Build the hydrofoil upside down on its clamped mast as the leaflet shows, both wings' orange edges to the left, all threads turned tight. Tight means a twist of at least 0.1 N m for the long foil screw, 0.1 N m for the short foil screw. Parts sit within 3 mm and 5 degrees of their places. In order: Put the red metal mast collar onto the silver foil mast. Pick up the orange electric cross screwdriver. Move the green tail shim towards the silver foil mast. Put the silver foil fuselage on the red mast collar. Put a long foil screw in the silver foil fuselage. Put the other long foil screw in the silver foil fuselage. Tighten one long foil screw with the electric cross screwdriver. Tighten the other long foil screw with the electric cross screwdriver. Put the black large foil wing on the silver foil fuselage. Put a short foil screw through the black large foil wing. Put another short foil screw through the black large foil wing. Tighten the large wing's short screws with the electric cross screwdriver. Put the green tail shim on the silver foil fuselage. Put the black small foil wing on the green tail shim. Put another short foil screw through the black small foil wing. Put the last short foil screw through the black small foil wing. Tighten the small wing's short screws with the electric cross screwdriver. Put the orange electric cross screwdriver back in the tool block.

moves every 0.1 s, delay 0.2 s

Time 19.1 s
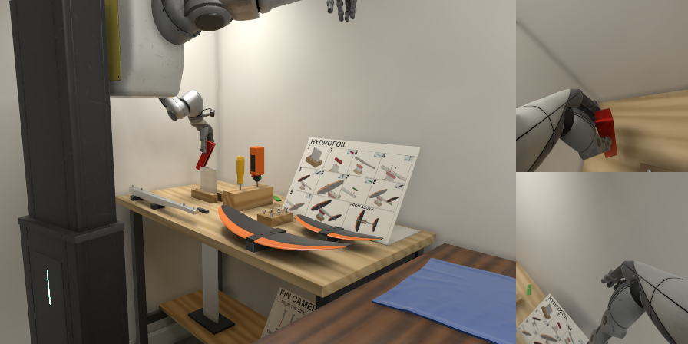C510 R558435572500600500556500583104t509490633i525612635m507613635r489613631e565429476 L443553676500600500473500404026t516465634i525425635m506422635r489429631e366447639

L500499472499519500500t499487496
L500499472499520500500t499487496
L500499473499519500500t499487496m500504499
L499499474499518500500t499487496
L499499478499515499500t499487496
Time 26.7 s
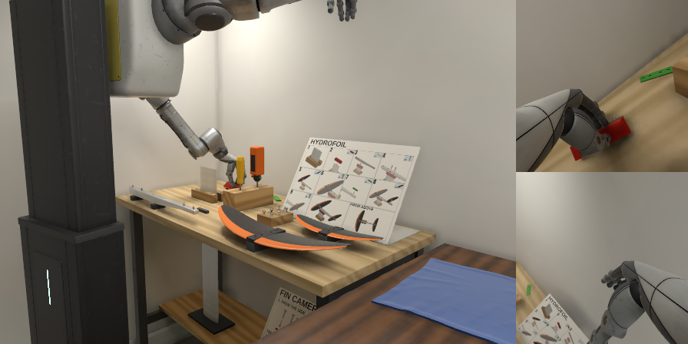C510 R558435572500600500556500583104t509490633i525612635m507613635r489613631e565429476 L475590673501600502423502436015t517460633i525431635m506426635r488428631e391484631

L497500498i500501500r500501500
L496499497t500501500i500499500r500499500
L495498496m500499500
L495497496t500501500i500498500m500498500r500498500
L495497495t500501500r500499500
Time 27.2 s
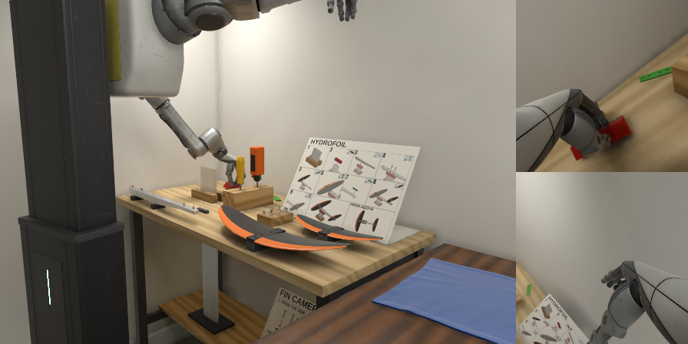C510 R558435572500600500556500583104t509490633i525612635m507613635r489613631e565429476 L474590672501600502423502436016t517460633i525430635m506425635r488428632e390484631

L495497496
L495498496t500502500m500501500r500501500
L495499497t500502500i500501500m500502500
L495499496t499505500m500503500
L495499496t499506501m500503500
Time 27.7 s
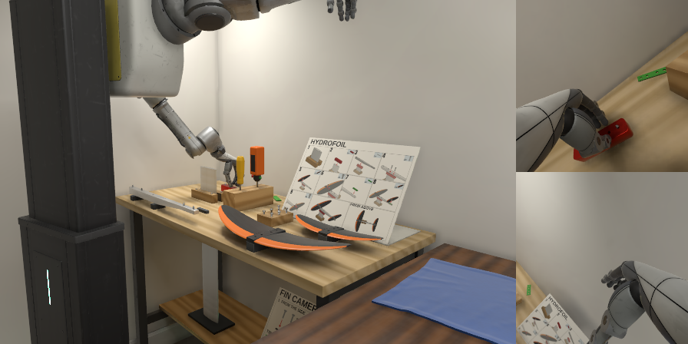C510 R558435572500600500556500583104t509490633i525612635m507613635r489613631e565429476 L472589671501600502423502436020t516462633i525428635m506424635r488427632e387483632

L495499496t499505501i500499500m500503500
L495499496
L495499496t500502500
L496499497
hold
